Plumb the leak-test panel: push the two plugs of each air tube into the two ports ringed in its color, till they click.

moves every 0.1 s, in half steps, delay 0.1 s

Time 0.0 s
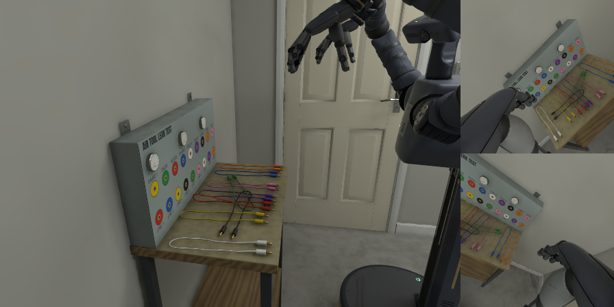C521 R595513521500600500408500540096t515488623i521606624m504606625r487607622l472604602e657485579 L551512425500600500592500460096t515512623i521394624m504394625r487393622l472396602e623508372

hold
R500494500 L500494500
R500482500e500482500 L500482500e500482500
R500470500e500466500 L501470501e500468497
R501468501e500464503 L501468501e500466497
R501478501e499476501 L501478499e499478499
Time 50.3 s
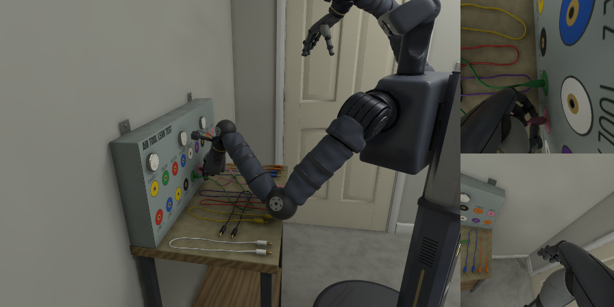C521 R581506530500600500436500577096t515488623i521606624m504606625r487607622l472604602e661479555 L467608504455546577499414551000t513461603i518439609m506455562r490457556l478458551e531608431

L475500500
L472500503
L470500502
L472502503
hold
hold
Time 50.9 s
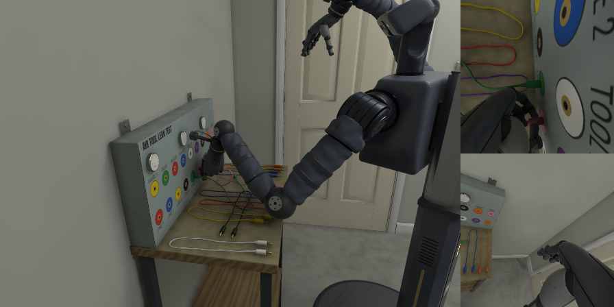C521 R580506531500600500436500577096t515488623i521606624m504606625r487607622l472604602e661479555 L466608505455546577499414551000t513461603i518439609m506455562r490457556l478458551e530608432

hold
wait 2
Ri499500500m500493500r500499500
Ri497500500m500467494r500480501l501492504
Ri495500500m501444473r501448487l503463506
Ri495500500m502448457r502437457l507439486
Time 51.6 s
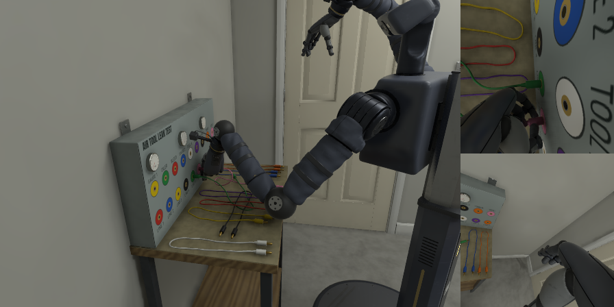C521 R580506530500600500436500577086t515488623i518605624m505573618r488583622l473592608e661479555 L466608505455546577500414551000t513461603i518439609m506455562r490457556l478458551e530608432

Rm501471460r502457447l506445457
Rm501491478r502485460l504473453
Rm501497492r501498486l501496471
Rm501500494r500500498l500501491
Rr500500497l501500497
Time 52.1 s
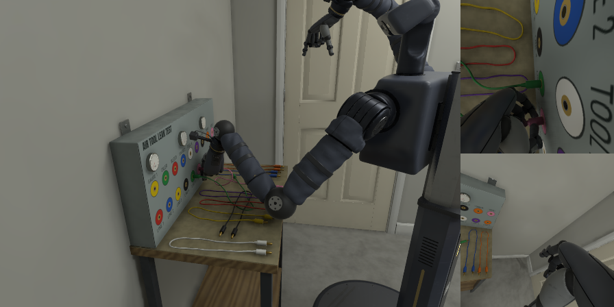C521 R580506530500600500436500577071t515488623i515605624m506543577r490539570l479539561e661479555 L466608505455546577500414551000t513461603i518439609m506455562r490457556l478458551e530608432

Rm500501497r500500498
Rr500500498l500500499
Rr500500499 L494504500500500500500
hold
hold
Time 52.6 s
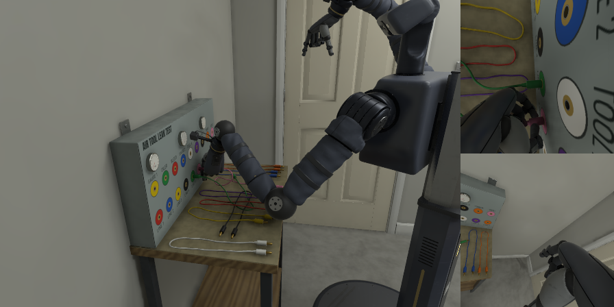C521 R580507530500600500436500577072t515488623i515605624m506544574r490540567l479539560e661479555 L466608505455546577500414551000t514461604i518439609m506455562r490457556l478458551e531608432

hold
L499502501
hold
L497502500
hold
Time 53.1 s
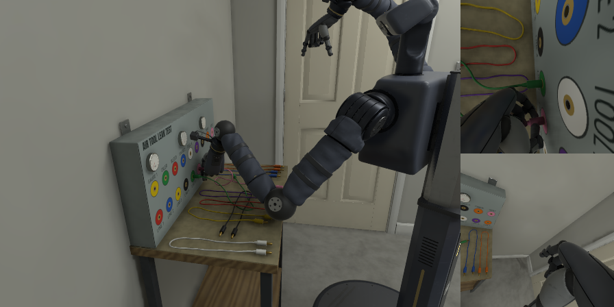C521 R580507530500600500436500577072t515488623i515605624m506544574r490540567l479539560e661479555 L466608505455546577500414551000t515462604i518439609m506455562r490457556l478458551e531608432

L500500500500500500500
hold
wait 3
Lt506480487i506527481m500501502r500501501l500500501
Lt504493496i503514492m500502506r500503503l501502503
Lt503506501i500499498m500500508r500502508l501502507
